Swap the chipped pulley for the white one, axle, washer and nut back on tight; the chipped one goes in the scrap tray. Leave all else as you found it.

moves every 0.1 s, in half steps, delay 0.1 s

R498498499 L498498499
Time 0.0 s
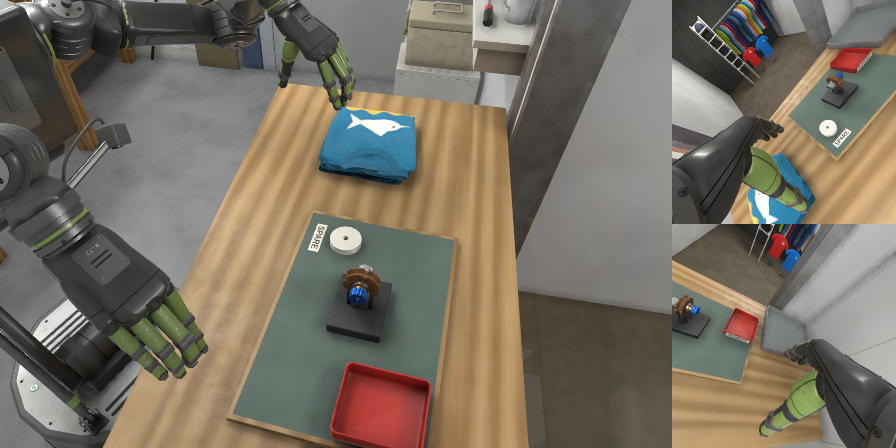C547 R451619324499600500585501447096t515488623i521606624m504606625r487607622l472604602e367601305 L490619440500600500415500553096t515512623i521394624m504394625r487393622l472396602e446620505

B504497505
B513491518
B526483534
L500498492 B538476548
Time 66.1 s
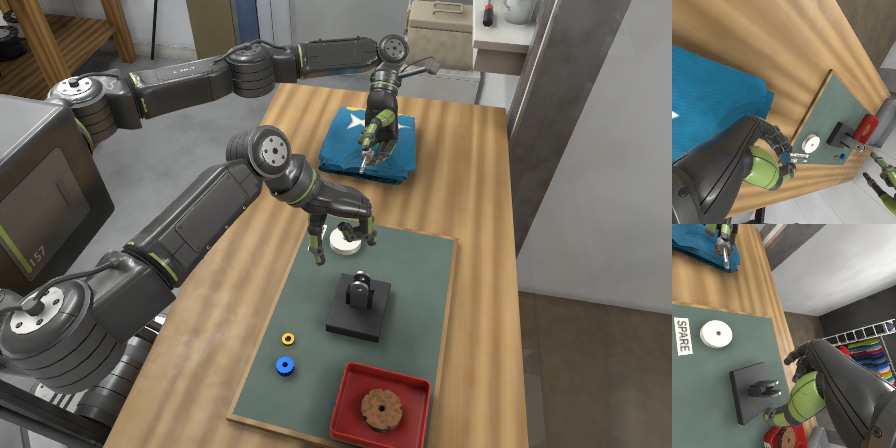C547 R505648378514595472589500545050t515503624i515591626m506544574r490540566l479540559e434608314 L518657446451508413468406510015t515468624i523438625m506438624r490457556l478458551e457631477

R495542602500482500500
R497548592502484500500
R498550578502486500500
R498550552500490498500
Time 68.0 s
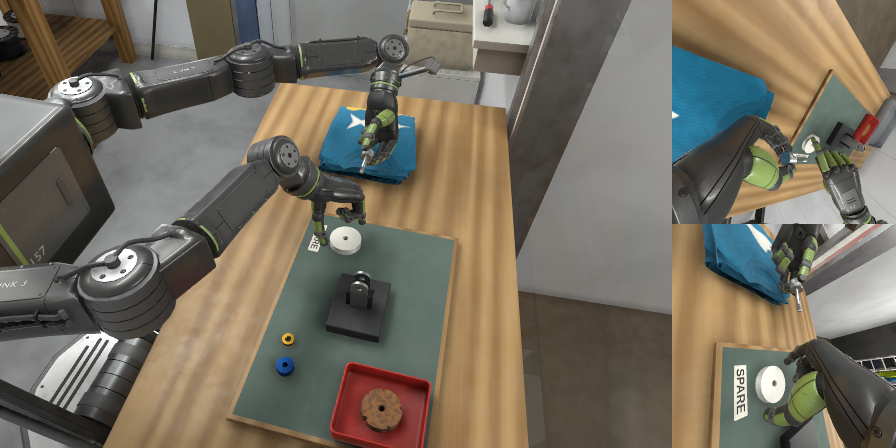C547 R505671406518595476580500560050t515503624i515591626m506544574r490540566l479540559e439621336 L518657446451508413468406510015t515468624i523438625m506438624r490457556l478458551e457631477

R504518496
R502524498
R500522498t500506500i500495500e502522504
R498514498t500512500i500489500e502520504
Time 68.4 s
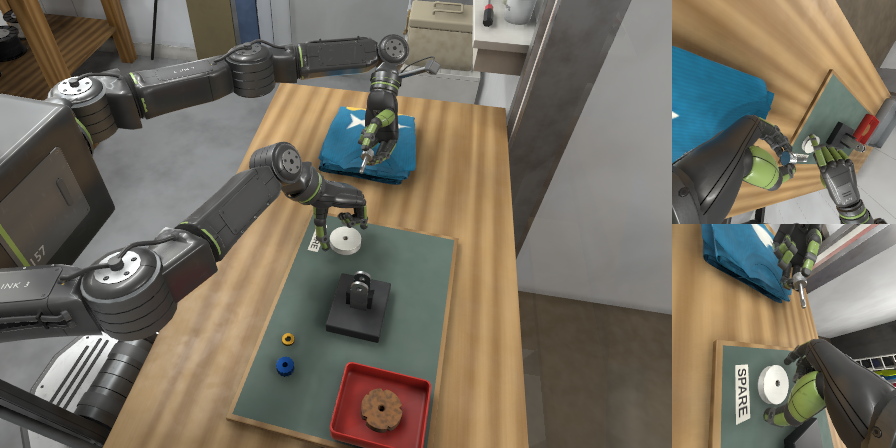C547 R506675406518595475581500559050t515503624i515591626m506544574r490540566l479540559e439623337 L518657446451508413468406510015t515468624i523438625m506438624r490457556l478458551e457631477

Rt500512500i500489500e500510502
Rt500499500i500499500
Rt500505500i500495500m500500499
Rt500514499i501486499m500500497r500500497l500500498
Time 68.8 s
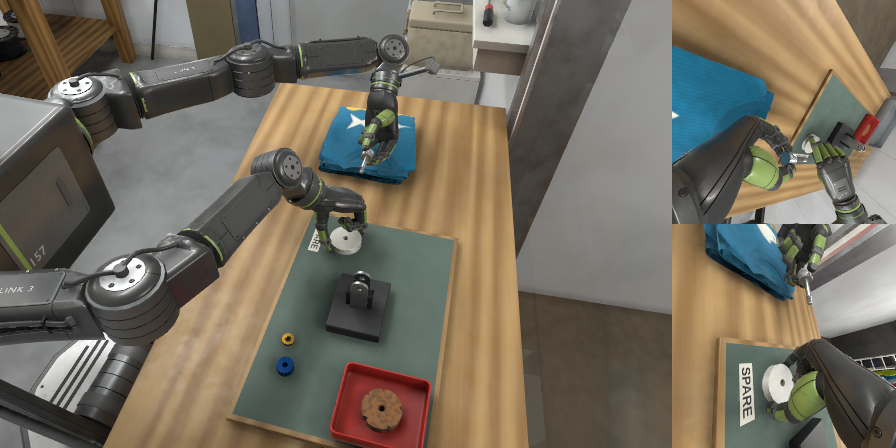C547 R506677406518595475581500559037t515511625i515583626m506544574r490540566l479540559e439625337 L518657446451508413468406510015t515468624i523438625m506438624r490457556l478458551e457631477

Rt501522497i502479497
Rm500500497r500500497l501500497
R496494498t502523496i502478496m500500497r500500497
R496480498m500500497l501501498
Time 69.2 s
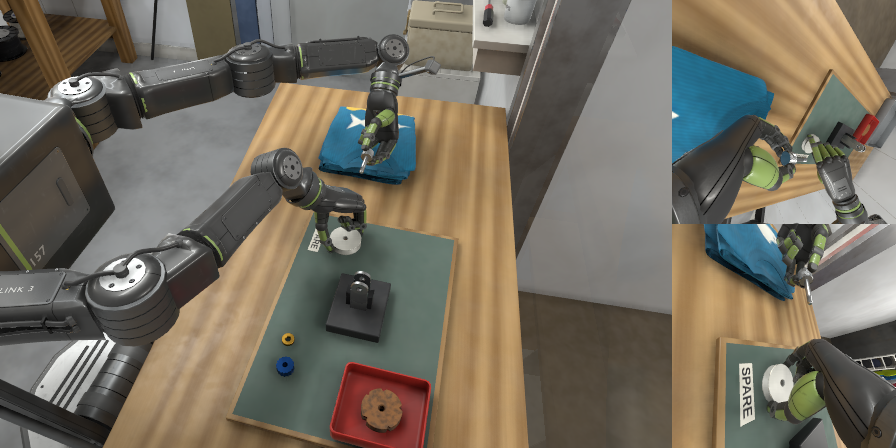C547 R506677406518595475581500559035t515512625i515581626m506544571r490540563l479540557e439625337 L518657446451508413468406510015t515468624i523438625m506438624r490457556l478458551e457631477

R498464498m500500497r500500497l500500498
R498456496504504500500m500500497l500500498
R499454490508508503500m500500497r500501497l500500498
R501456480518512507500
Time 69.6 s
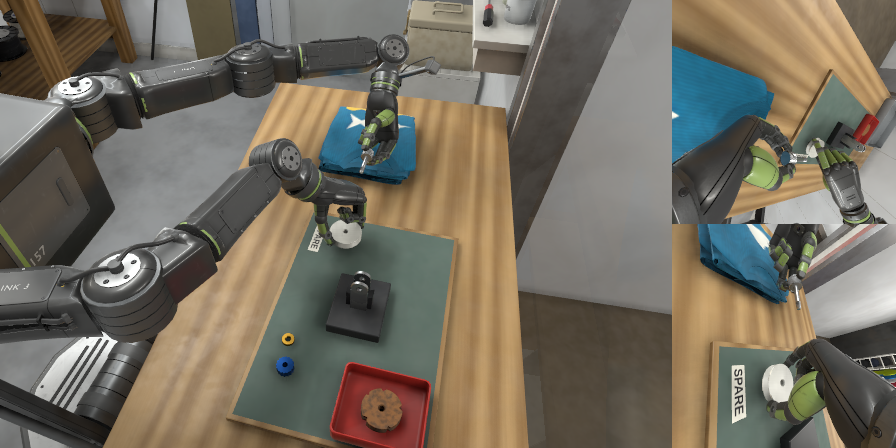C547 R506671405518595476582499558035t515513624i515581626m506544567r490540560l479540554e439622336 L518657446451508413468406510015t515468624i523438625m506438624r490457556l478458551e457631477

R504458472527520510500m500500497r500501498l500501498 Lt502483494i499508498
R505456464533526512500
R503450460539530515500e494492449
R503446456545532515500m500501499r499501499l500501499e494484447
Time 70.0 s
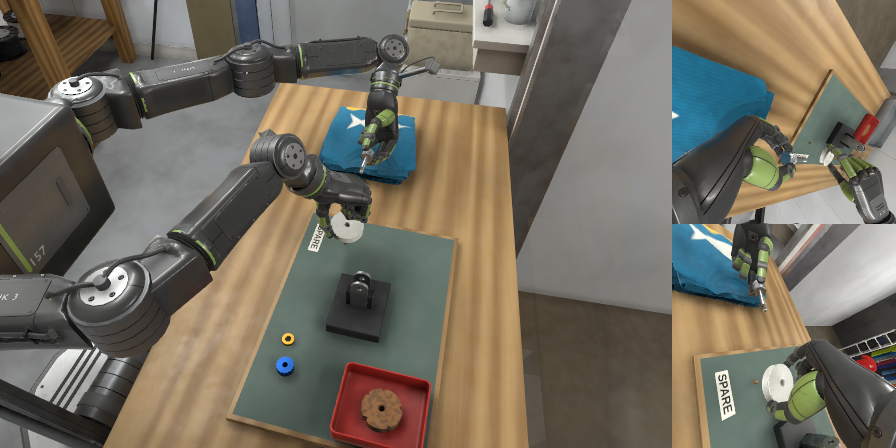C547 R507662400509599493589496545035t515513624i515581626m506544563r490541557l478541552e438620329 L518657446451508413468406510015t515467624i523437625m506438625r490457556l478458551e457631477

R505444452547536517500
R504444450549536518500
R504450450547536517500r500501499
R504462446547536517500
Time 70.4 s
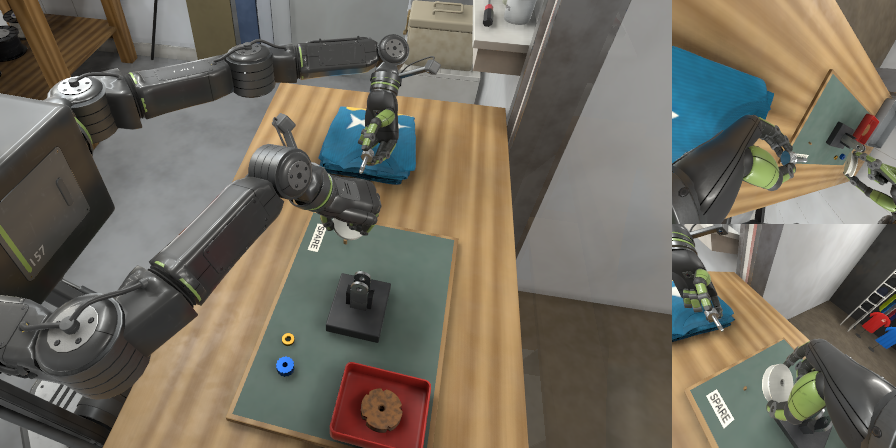C547 R508650392499596527598496518036t515513624i515581626m506545562r490542556l478542551e436618315 L518657446451508413468406510015t515467624i523437625m506438625r490457556l478458551e457631477

R504476442549536518500
R505486436549536518500
R505494438547534517500
R504496444543532517500
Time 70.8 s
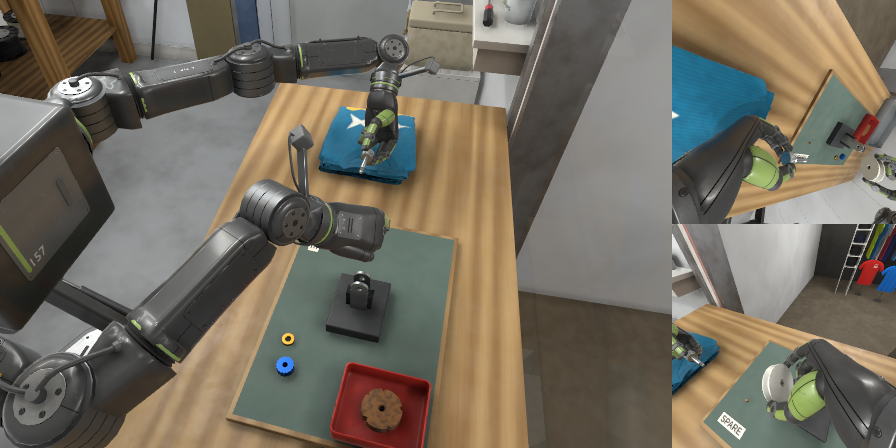C547 R509644382499582557600506493036t515513624i515581625m506545562r490543556l478542551e432624301 L518657446451508413468406510015t515467624i523437625m506438625r490457556l478458551e457631477

R504498450539528515500
R501500458533524510500
R500506466525520510500
R500518478518512507500
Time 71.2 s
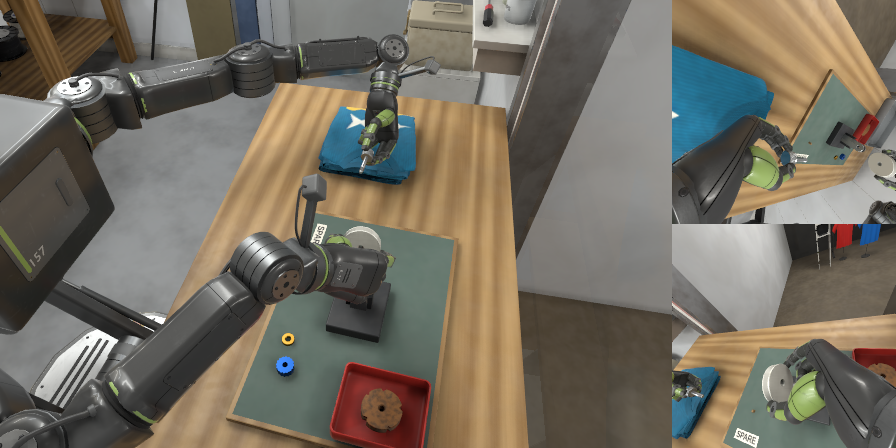C547 R511643370508558581593524473036t515513624i515581625m506545562r490543556l478542551e426631291 L518657446451508413468406510015t515467624i523437625m506438625r490457556l478458551e457631477

R499526488510506503500
R498518494
hold
hold
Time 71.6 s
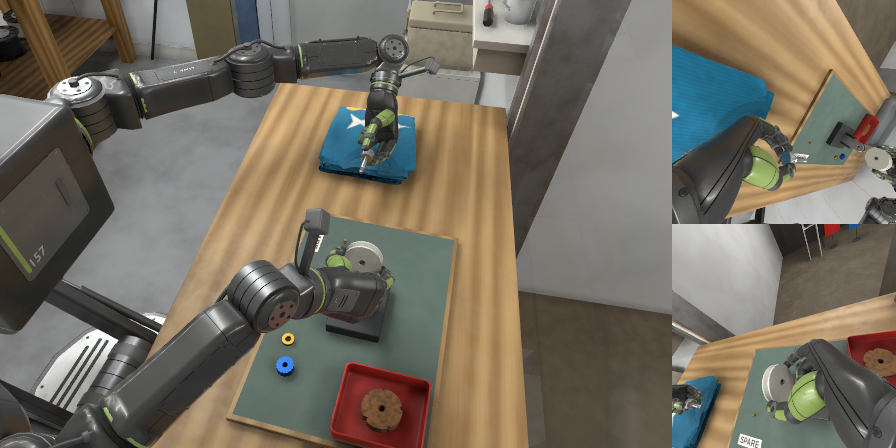C547 R511648367511551585590530470036t515513624i515581625m506545562r490543556l478542551e424635288 L518657446451508413468406510015t515467624i523437625m506438625r490457556l478458551e457631477

hold
R496498498
R496500496498502500500
R498504496498504500500
R498504498
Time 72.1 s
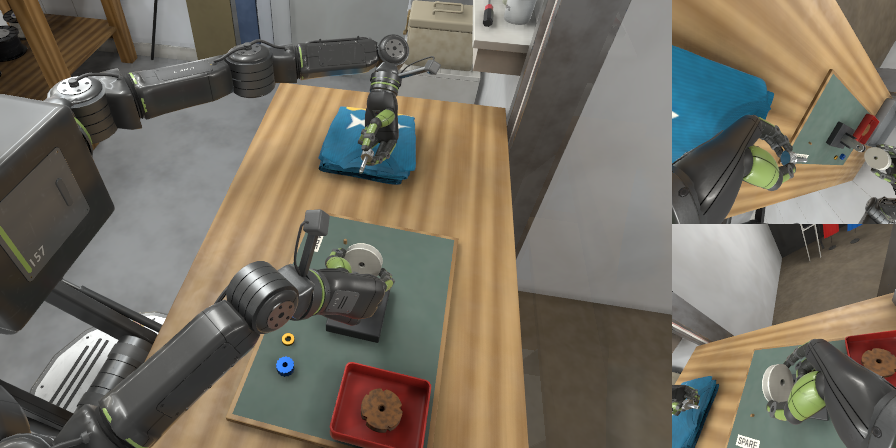C547 R511648367512552584590529468036t515513624i515581625m506545562r490543556l478542551e424635288 L518657446451508413468406510015t515467624i523437625m506438625r490457556l478458551e457631477

R496504500
R496504500
R498502500
R500500502
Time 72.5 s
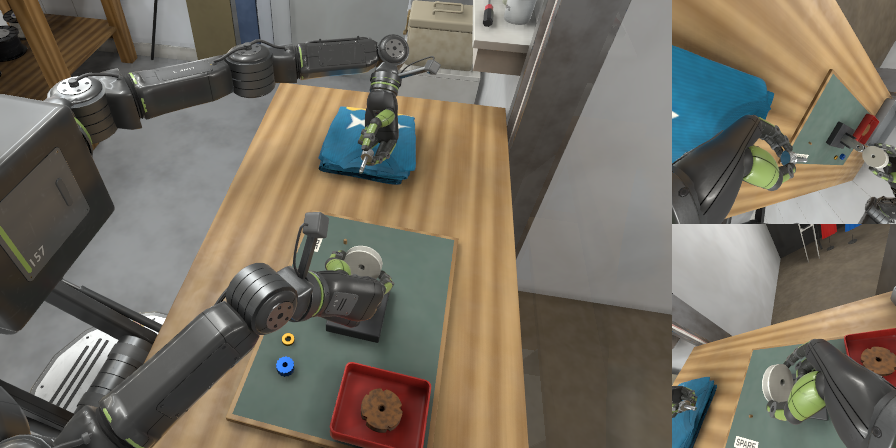C547 R511650367513552584590530468036t515513624i515581625m506545562r490543556l478542551e424636288 L518657446451508413468406510015t515467624i523437625m506438625r490457556l478458551e457631477

R500498504
R498500506
R498500502504500498500
R496500498510500497500
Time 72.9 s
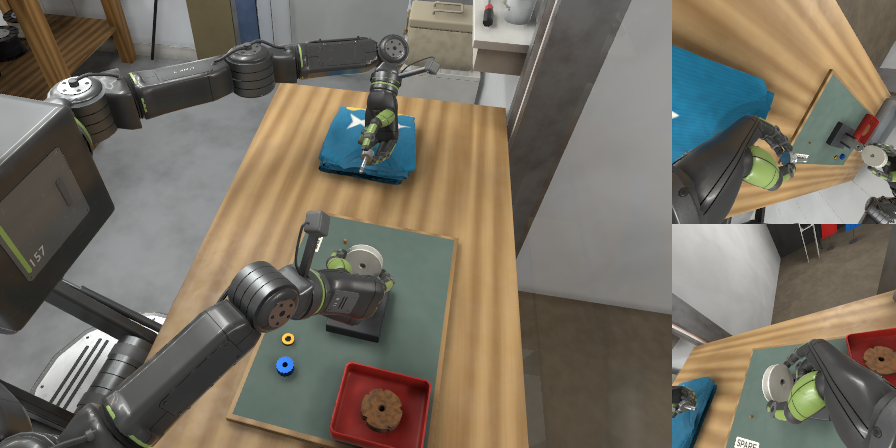C547 R511650368513553584590529468036t515513624i515581625m506545562r490543556l478542551e424636288 L518657446451508413468406510015t515467624i523437625m506438625r490457556l478458551e457631477

R496502494516500495500
R496504494518500495500
R497502492518500495500
R497502492516500495500
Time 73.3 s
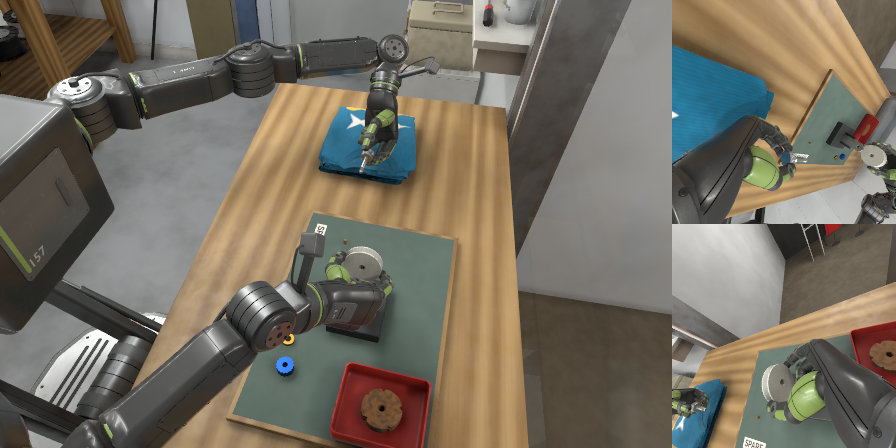C547 R511651367514543589591530471036t515513624i515581625m506545562r490543556l478542551e422641286 L518657446451508413468406510015t515467624i523437625m506438625r490457556l478458551e457631477

R494506494516498497500
R496504494516498497500
R498504494510500497500
R496506496
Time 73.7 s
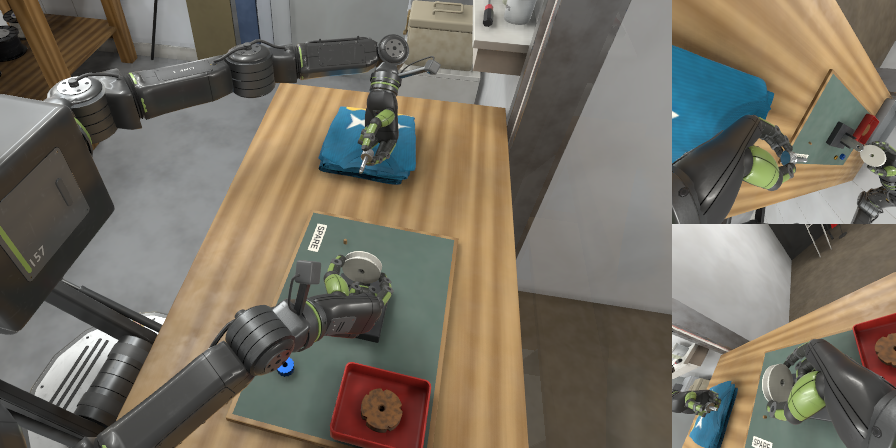C547 R511652366515530594592531476036t515513624i515581625m506545562r490543556l478542551e420646285 L518657446451508413468406510015t515467624i523437625m506438625r490457556l478458551e457631477

R496506498
R496506500498500500500
R498506500
R498508500
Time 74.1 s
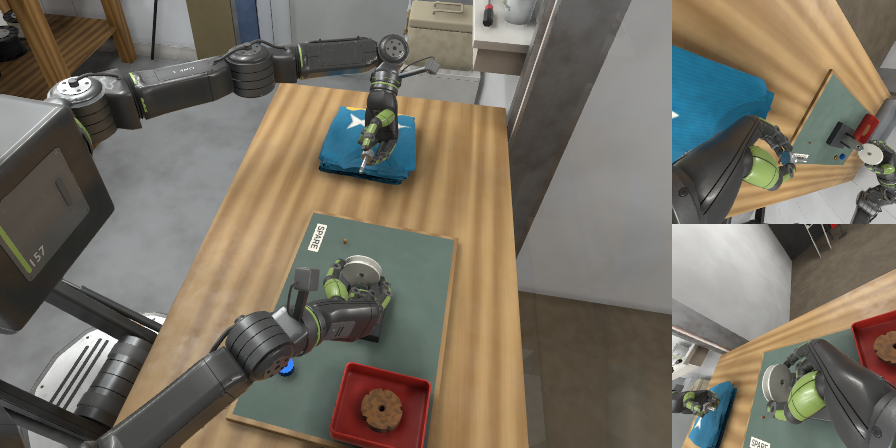C547 R511653366515531594592530476036t515513624i515581625m506545562r490543556l478542551e419648284 L518657446451508413468406510015t515467624i523437625m506438625r490457556l478458551e457631477

R498510498
R496508498
R496508498
R498508498
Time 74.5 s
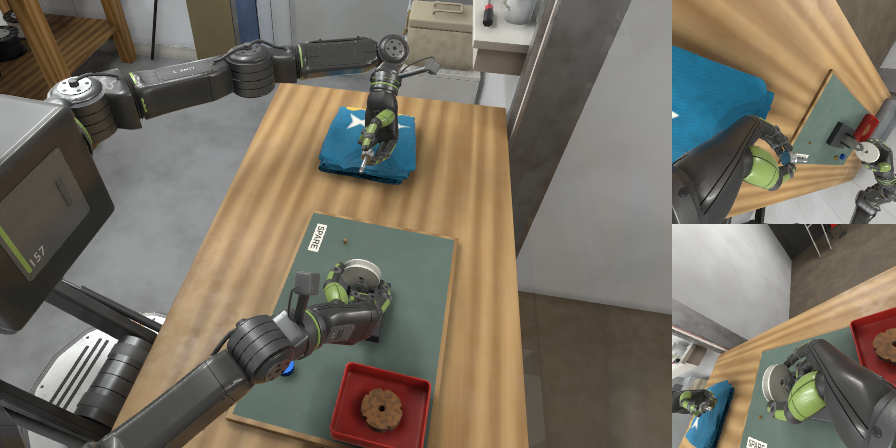C547 R511656366515531594592531476036t515513624i515581625m506545562r490543556l478542551e419649284 L518657446451508413468406510015t515467624i523437625m506438625r490457556l478458551e457631477

R498508498
R498510500
R498510498
R496508498
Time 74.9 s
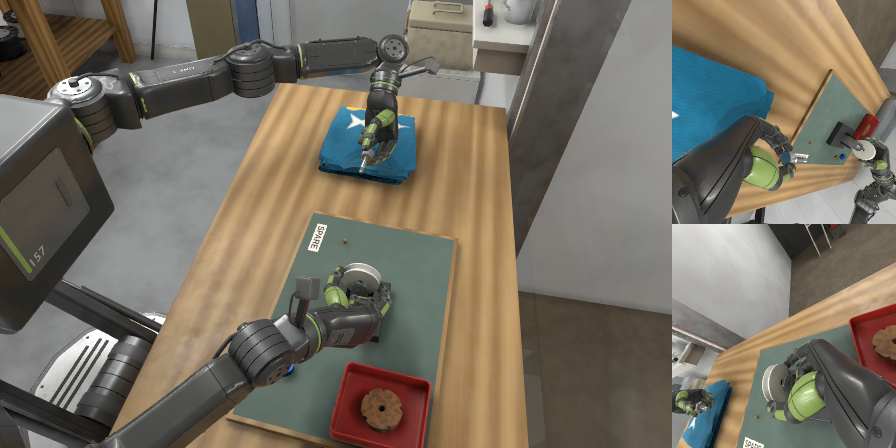C547 R511659366515531594592530476036t515513624i515581625m506545562r490543556l478542551e418650285 L518657446451508413468406510015t515467624i523437625m506438625r490457556l478458551e457631477

R496506498
R498504498
R498504498
hold
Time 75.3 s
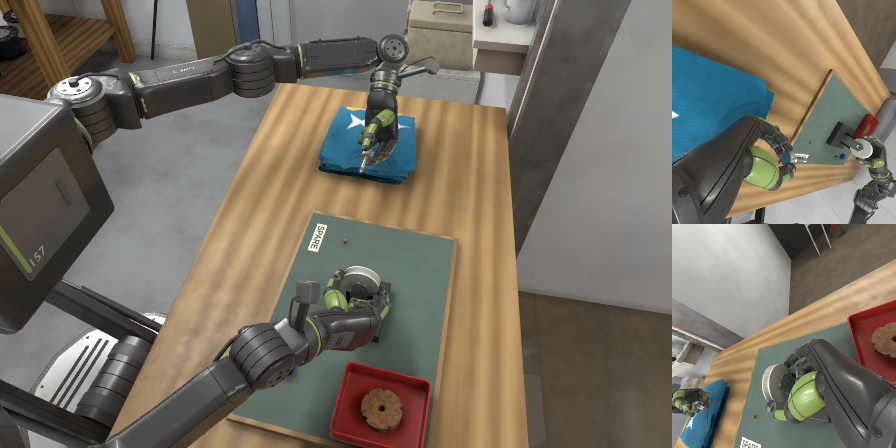C547 R511660366515531594592530476036t516513624i515581625m506545562r490543556l478542551e418651285 L518657446451508413468406510015t515467624i523437625m506438625r490457556l478458551e457631477

R498502498
R498502498
R498502500
hold
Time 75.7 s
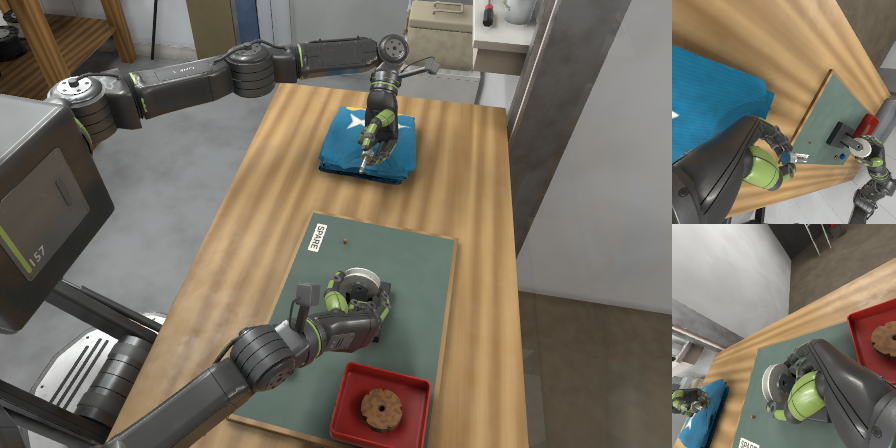C547 R511661366515531594592530476036t516512624i515581625m506545562r490543556l478542551e418652285 L518657446451508413468406510015t515467624i523437625m506438625r490457556l478458551e457631477

hold
Rt500521497i501480497
Rt500518498i501484499m500500501
Rt499504502i500499502m500499504r500500501
R496500498t499488502i500515501m500498507r500500503l500499501
Rt499480499i500522498m500498508r500498507l500499504
Rt499479497m500500507r500498505l501498507
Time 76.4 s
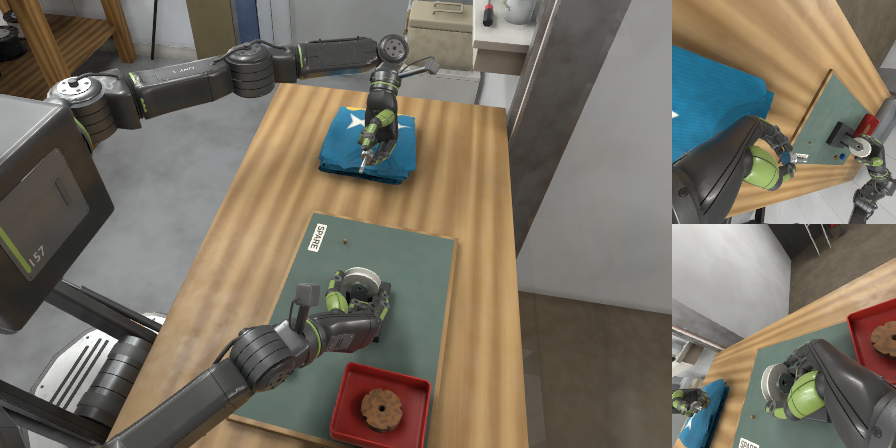C547 R511662366515531594592530476040t516510627i515586628m506543566r490542557l478542551e418652285 L518657446451508413468406510015t515467624i523437625m506438625r490457556l478458551e458631477

R498496500t500486497i501510497m500501505r500499503l501499504
Rr500500502l500500502
Ri500502499r500500502l500500502
R496496494t500507501i500495501r500500504l501499503 L496496494
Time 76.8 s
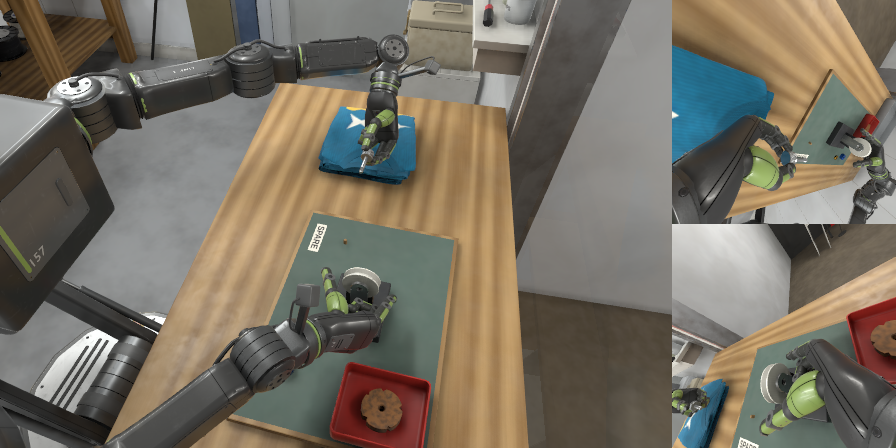C547 R511662366515531594592531476070t515489623i515603625m506543574r490541562l479540557e418652285 L518657446451508413468406510015t515467624i523437625m506438625r490457556l478458551e457631477

R490494471t500515501i500488500l501499502 L496498466
R484494449498500500500t500515499 L495500433
R474498446484496499500t500512494i500494498 L495500405e491504513
R467502459468492498500t500511487i500491487 L496500389500498498500
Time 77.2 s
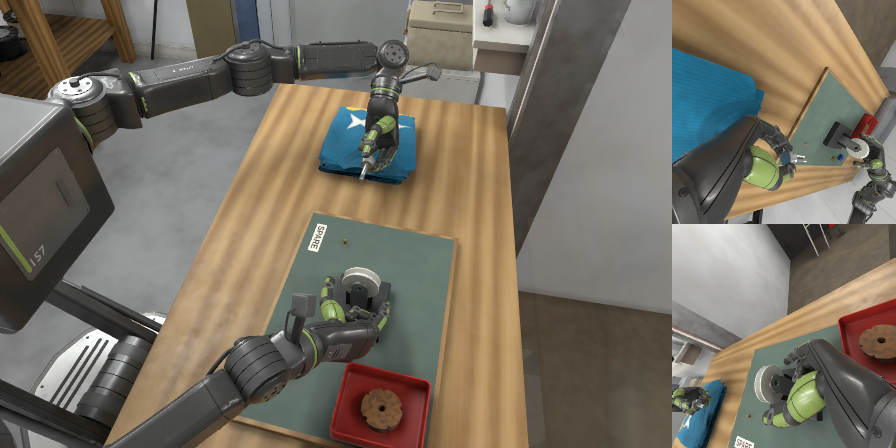C547 R509661360515531594592530475050t515502624i516590626m506544574r490541566l479539559e415651281 L518658438451508413468406510015t515467624i523437625m506438625r490457556l478458551e456632480

R464506477454488499500t500510485i500488483 L497502379
R460510493446484498500t501511488i501491485 L499504380500498500500e514500473
R458512501442482496500t501512494i501491493 L498504386
R456514503440482496500t500503499i500499499 L498502394500498500500
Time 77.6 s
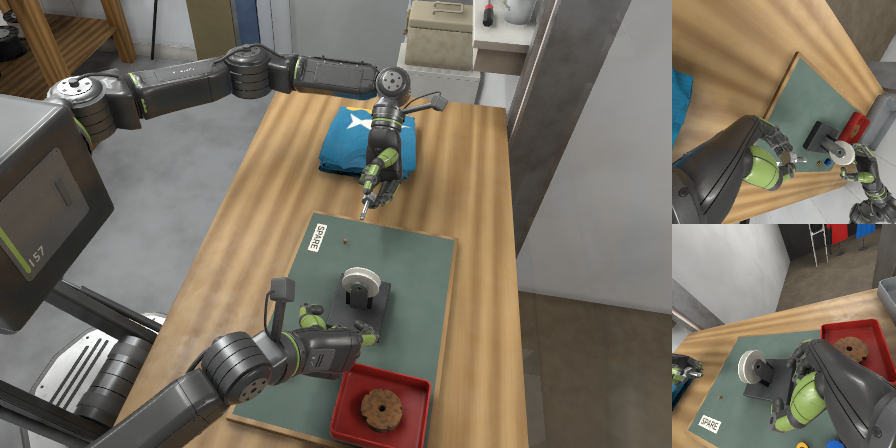C547 R501664354508559580595521475030t516516609i516577609m506544574r490541566l479539559e413644277 L517659413451508413467406510015t515467624i523437625m506438625r490457556l478458551e457632478

R456512503438482497500t500504499i501495499m500500498r500500498l500500499 L494500411
R458514503438484497500t500501500i500495500m500499500r500499500l500500501 L493500431
R458516505440484496500m500500501l500500501 L490498447
R458518505442484496500t500501500i500498500m500500501r500500501 L489498459
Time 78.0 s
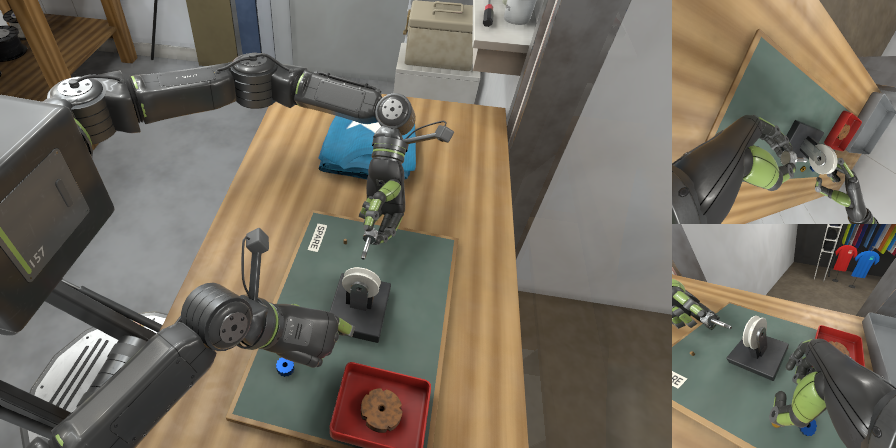C547 R492669353501589545598508481020t516523607i517571607m506543573r490540565l479539559e416634279 L516660393452508413467406509015t515467624i523437625m506438625r490457556l478458551e460633471

R462516503448484498500t500502499i500497499r500501499l500500499 L492498477
R468518504456486499500t501506498i501493498m500500497r500500497l500500497 L497498492
R478526504470492498500t500501500i500498500m500500499r500500499l500500499 Li499509497m500508497
R486532503484496499500t500499501i499503501m500500501r500500501l500500501
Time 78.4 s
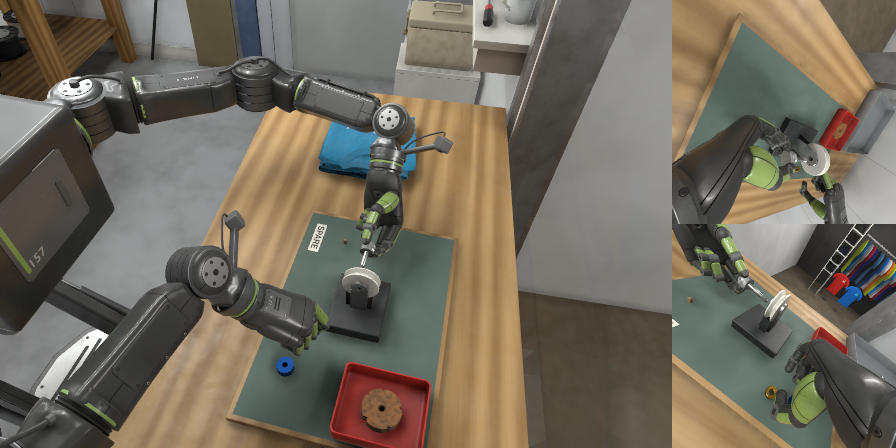C547 R484673352500600507600501491014t517526606i517566607m506543573r490540565l478539559e421627284 L515660387452508413467406509015t515467624i523437625m506438625r490457556l478458551e461633469

R492522499i499504501
hold
R498498498500500500500
hold
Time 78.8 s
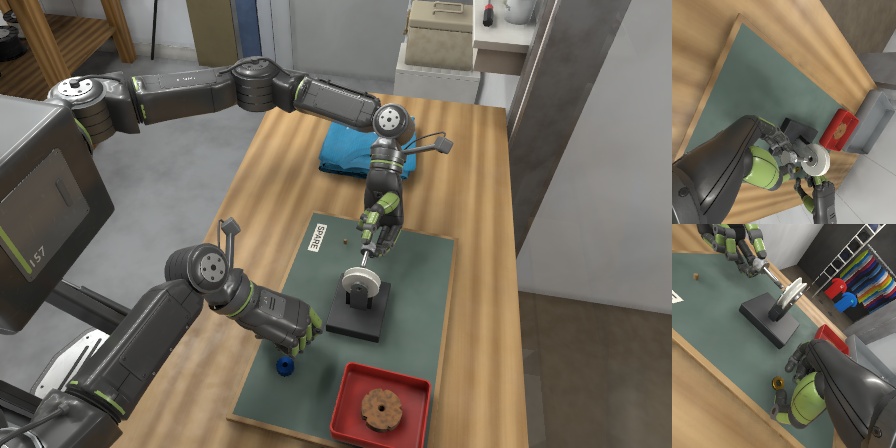C547 R482678352500600500600500493016t517525607i517569608m506543574r490540566l478539560e422628285 L515660387452508413467406509015t515467624i524438625m506438625r490457556l478458551e461633469

hold
hold
R498498502
Re502494502 L498498498
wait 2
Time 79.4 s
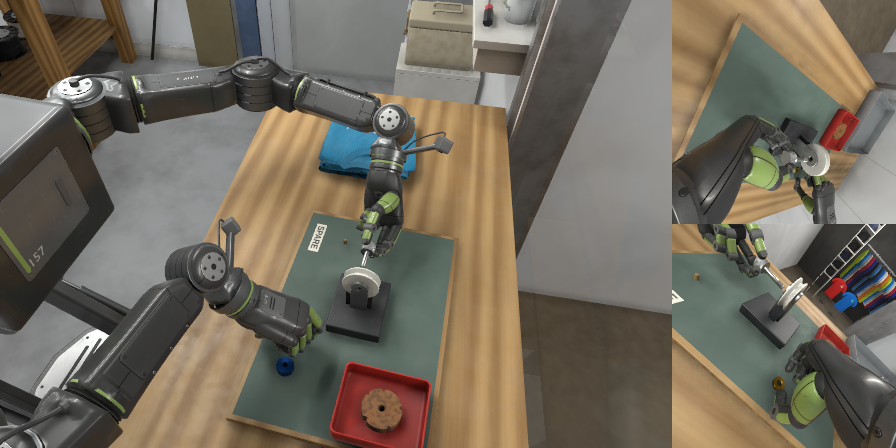C547 R482678353500600500600500493016t517525607i517569608m506543574r490540566l478539560e422627285 L515660387452508413467406509015t515467624i524438625m506438625r490457556l478458551e461633469

hold
hold
R498500500 L500494498500498500500
R496504500 L502494494498496502500
R494508498500502500500 L501496490496496502500
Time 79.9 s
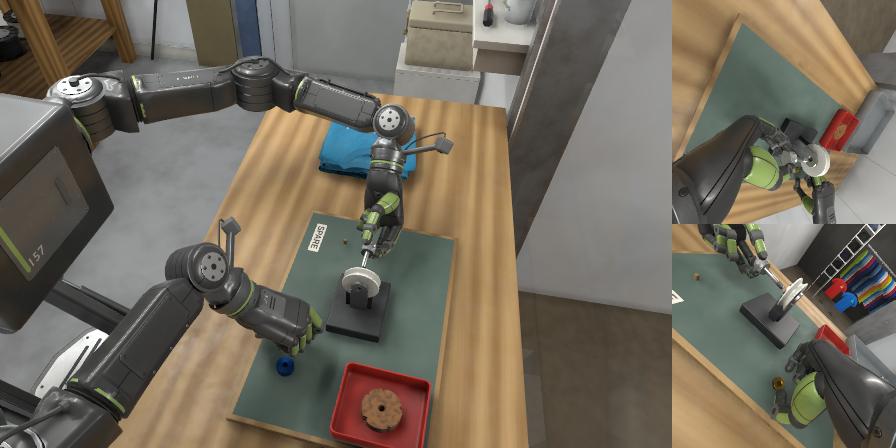C547 R482678353500600500600500493016t517525607i517569608m506543574r490540566l478539560e422627286 L516660387453508412467406509015t515467624i524438625m506438625r490457556l478458551e461633469

R496508498 L497498488
R496508500 L495498488
R496508500 L495498488
R498506500 L495496490
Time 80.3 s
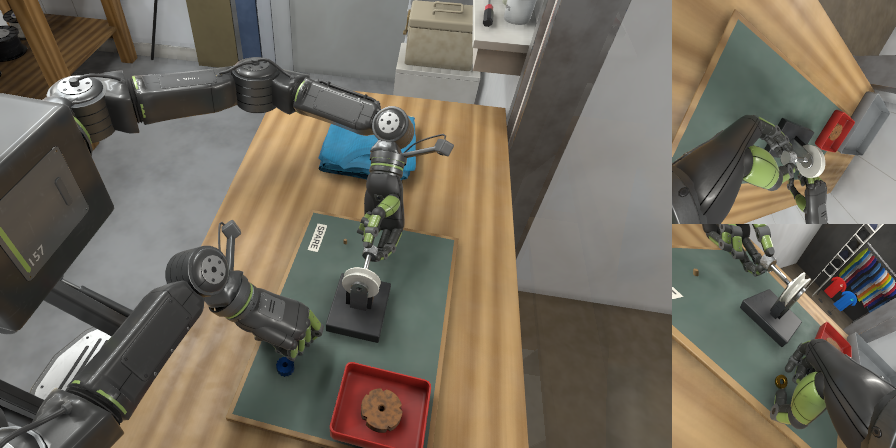C547 R482680353500600500600500492016t517525607i517569608m506543574r490540566l478539560e422628285 L516660385454506411468406510015t515467624i524438625m506438625r490457556l478458551e461634468

L495496490
L495496488
L495498488
L495498488
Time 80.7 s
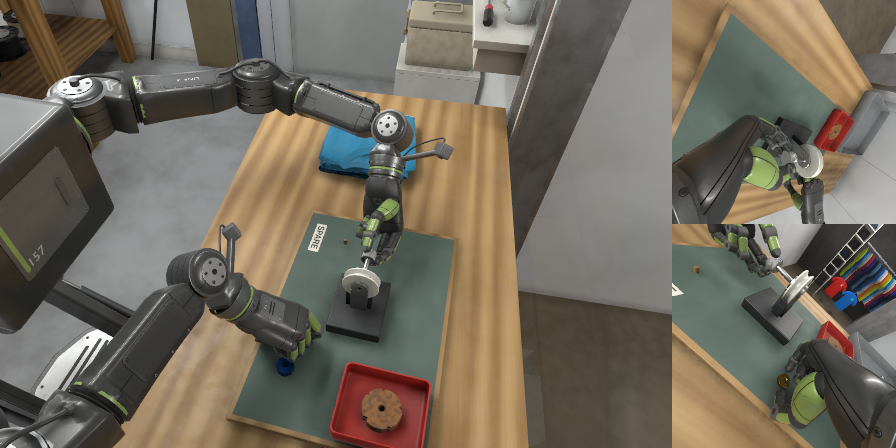C547 R482682353500600500600500492016t517525607i517569608m506543574r490540566l478539560e422629286 L515660383454506411468406510015t515467624i524438625m506438625r490457556l478458551e462634468

L495498490
L495496490
L495496488
L495496488
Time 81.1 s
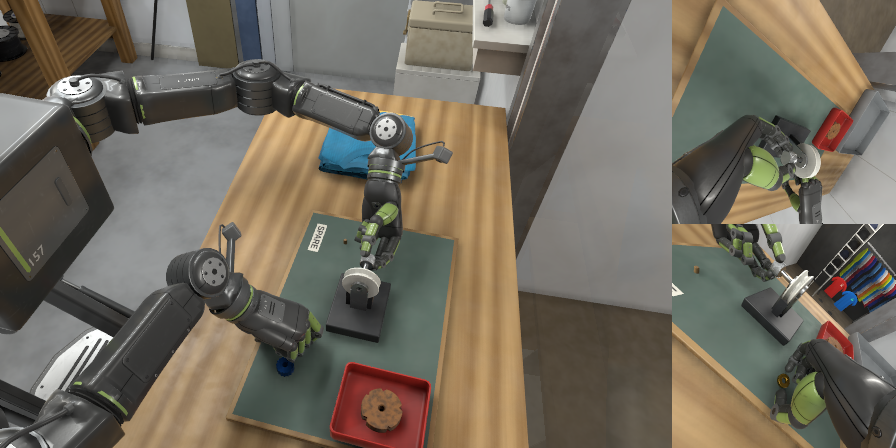C547 R482682353500600500600500492016t517525607i517569608m506543574r490540566l478539560e422629286 L515660380454506411468406510015t515467624i524438625m506438625r490457556l478458551e462634467

L495498490
L495498490
L495498488
L495496488
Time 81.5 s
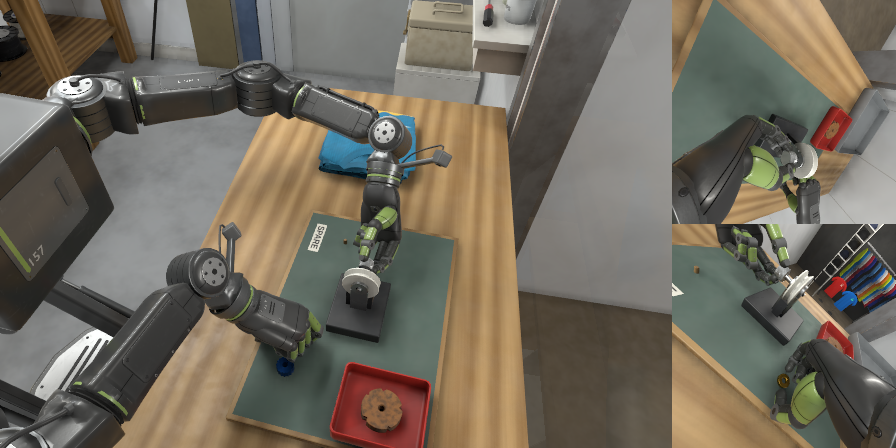C547 R482682353500600500600500492016t517525607i517569608m506543574r490540566l478539560e422629286 L514660378454506411468406510015t515467624i524438625m506438625r490457556l478458551e462634466

L495496490
L495496492
L495498492
L496498494
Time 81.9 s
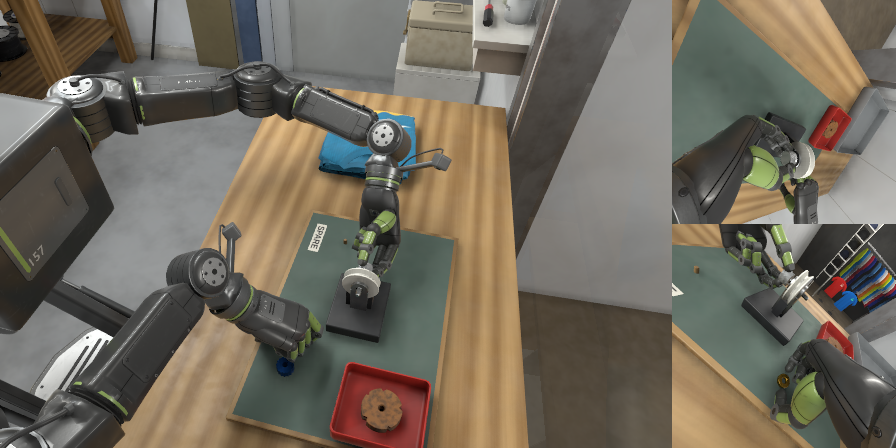C547 R482682353500600500600500492016t517525607i517569608m506543574r490540566l478539560e422629286 L513660376454506411468406510015t515467624i524438625m506438625r490457556l478458551e462634465

hold
L498496498
Lt503484494i498510496
hold
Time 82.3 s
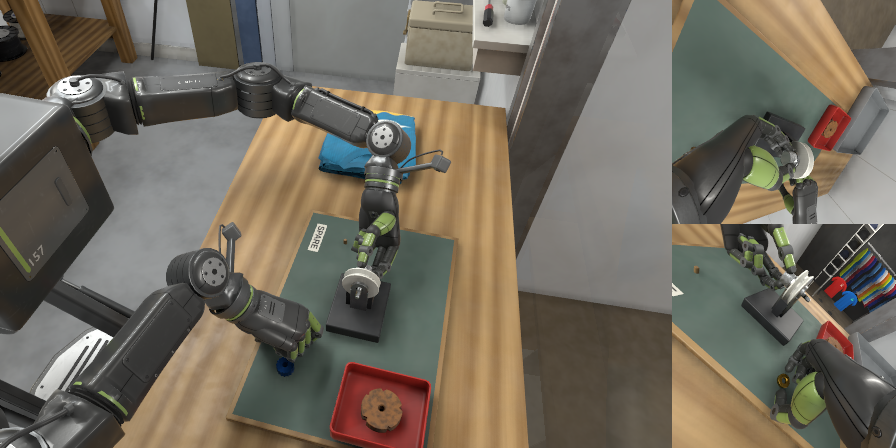C547 R482682353500600500600500492016t517525607i517569608m506543574r490540566l478539560e422629286 L513660375454506411468406510015t515467624i524438625m506438625r490457556l478458551e463634465

hold
R498500498
R498502498
R498502500
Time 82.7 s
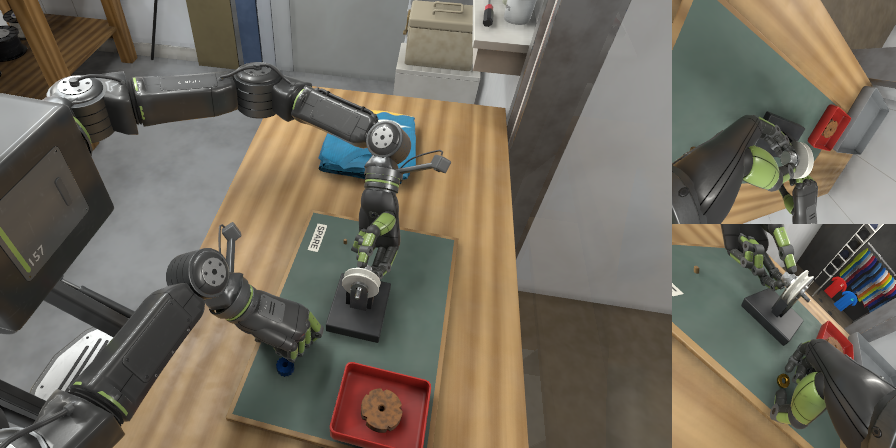C547 R482682353500600500600500492016t517525607i517569608m506543574r490540566l478539560e422629285 L513660375454506411468406510015t516467624i524438625m506438625r490457556l478458551e463634465

Rt501505500i501495500
R498500500
R498502500
Ri500495500
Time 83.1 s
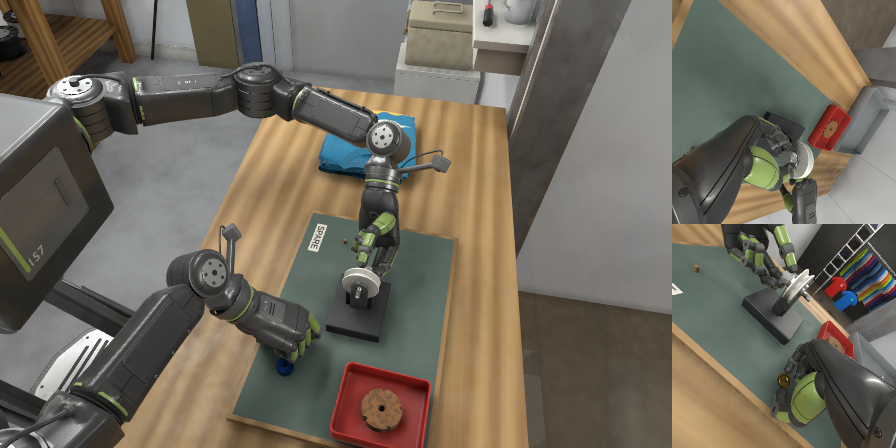C547 R482682353500600500600500492012t517528607i518565608m506543574r490540566l478539560e422629286 L513660375454506411468406510015t516467624i524438625m506438625r490457556l478458551e463634465

hold
Rt500503500i500495500
Rt500500499i500499500
Rt500502499i500498499m500500498r500500499l501500499
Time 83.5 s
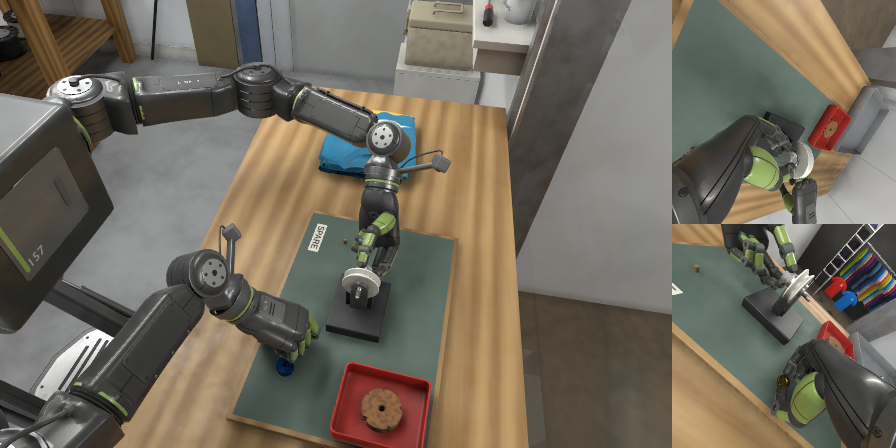C547 R482682353500600500600500492009t517529607i518562608m506543574r490540566l478539560e422629286 L513660375454506411468406510015t516467624i524438625m506438625r490457556l478458551e463634465

Ri501497498m500500497r500500497l501500497
Rt501504499m500500497
R496500500i501496499m500500497r500500497l501500497
Rm500500497r500500497
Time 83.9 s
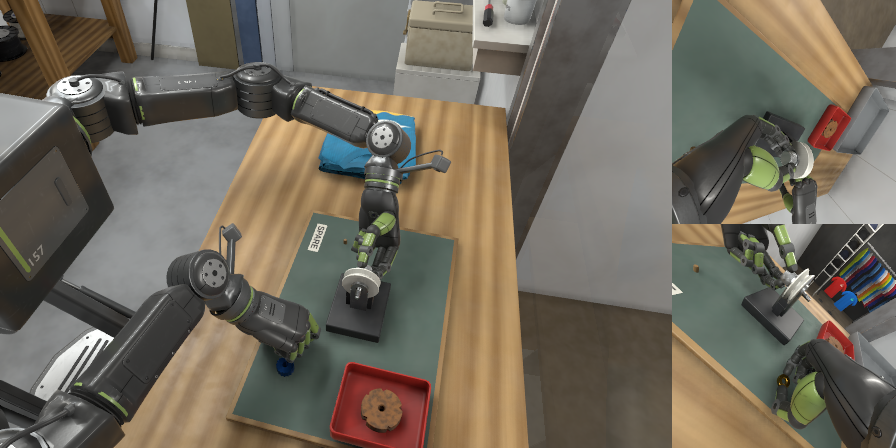C547 R482682353500600500600500492007t518530606i518562607m506543571r490540563l479539557e422629286 L513660375454506411468406510015t516467624i524438625m506438625r490457556l478458551e463634465

Rt500502499i500496499m500500497l500500498
Rm500500497r500501497l500501498
hold
R498498498m500501498l500501499 Lt501484494i498509497
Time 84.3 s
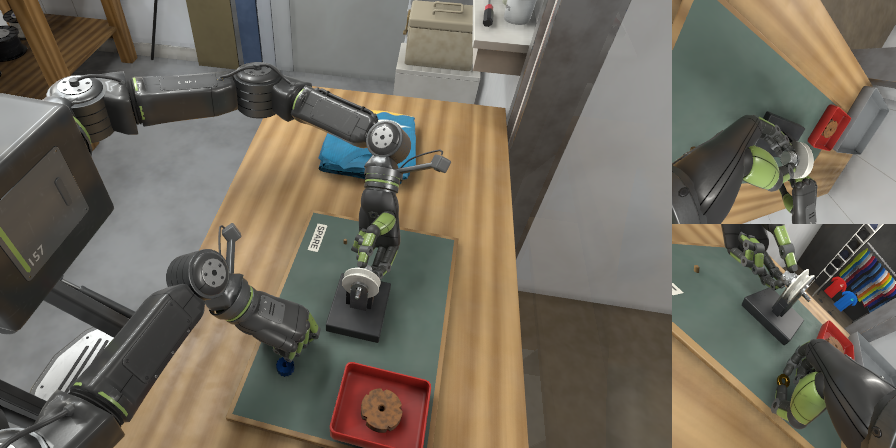C547 R482682353500600500600500492007t518531606i518562608m506543567r490541560l479540554e422629285 L513660375454506411468406510015t516467624i524438625m506438625r490457556l478458551e463634465

hold
R498496500r499501499l500501499
hold
R498494500
R498492500
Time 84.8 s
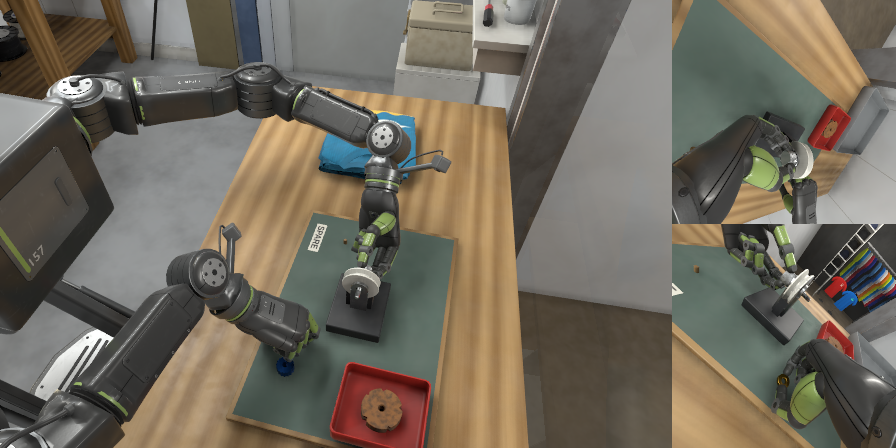C547 R482682353500600500600500492007t518531606i518562608m506544566r490542558l478541553e422629286 L513660375454506411468406510015t515467623i523438625m506438625r490457556l478458551e463634465

R498488500
R498486500
R500476498502502500500
R504462498506504502500
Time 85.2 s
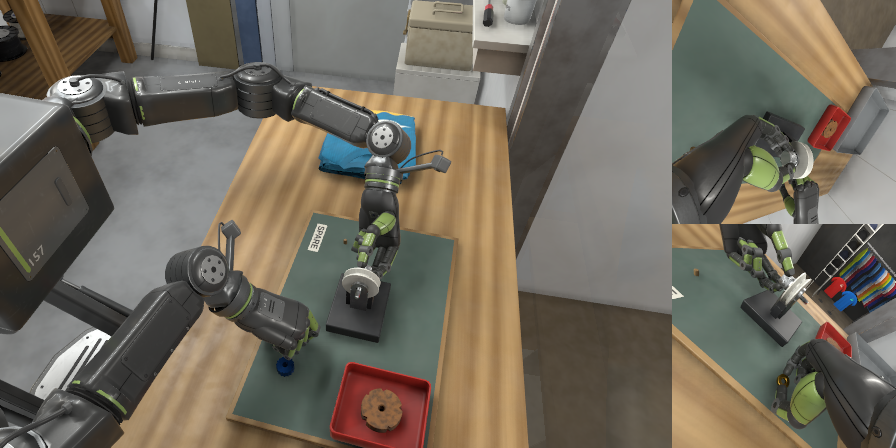C547 R482680353500600500600500492007t518531606i518562608m506544566r490542558l478541553e422628286 L513660375454506411468406510015t515467623i523438625m506438625r490457556l478458551e463634465

R516456497514508505500
R532464496525516510500
R546468495537522515500
R557470494545526517500
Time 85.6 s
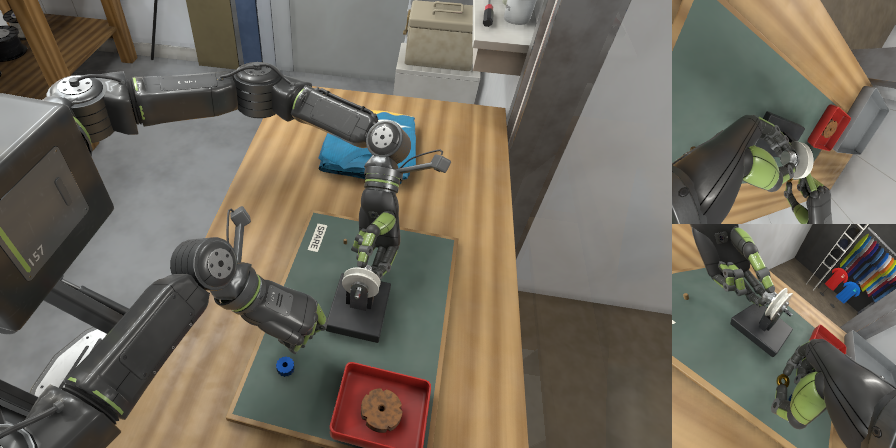C547 R486672353496599511599505485007t518531606i518562608m506544566r490542558l478541553e422626285 L513660375454506411468406510015t515467623i523438625m506438625r490457556l478458551e463634465

R559470494549530520500
R555470494551532520500
R542478495551532520500
R526488496553532520500
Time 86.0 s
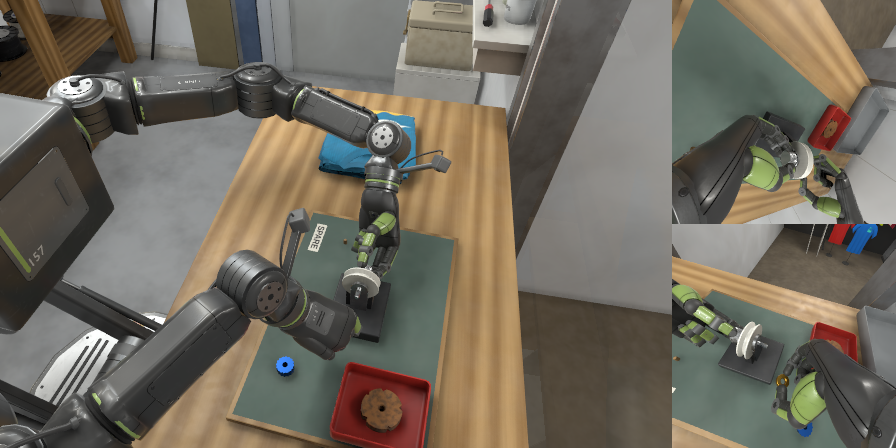C547 R498665353489587548591528470007t518531607i518562608m506544566r490542558l478541553e424629287 L513660375454506411468406510015t515467623i523438625m506438625r490457556l478458551e463634465

R516496497553532520500
R510498497553532520500
R508498499553532520500
R508500501553532522500t499501499i501495498
